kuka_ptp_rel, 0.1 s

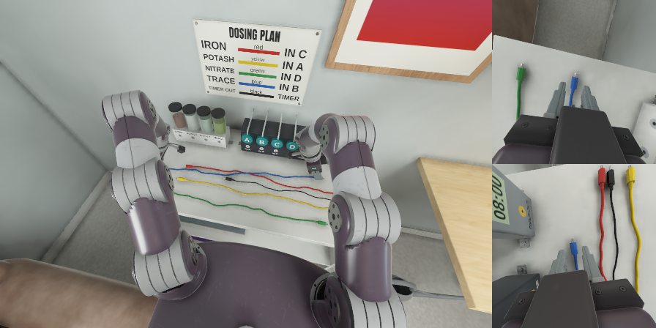R joints -11 54 8 82 -37 46 126, 530 -191 42, 3 -43 -90, -100 -6 0, 32. L joints 30 52 6 89 -40 29 97, 448 498 44, -2 35 -94, 100 4 -1, 32. Torso joints 727. Base. Camera 15 16 753, 57 12 -81, 20 -98 0

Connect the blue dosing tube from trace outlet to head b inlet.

R: PTP_REL {A1 0.24, A2 0.67, A3 0.38, A4 -0.29, A5 -0.54, A6 -0.69, A7 0.49}
L: PTP_REL {A1 0.32, A2 1.14, A3 0.17, A4 -0.99, A5 -0.40, A6 -0.35, A7 0.15}
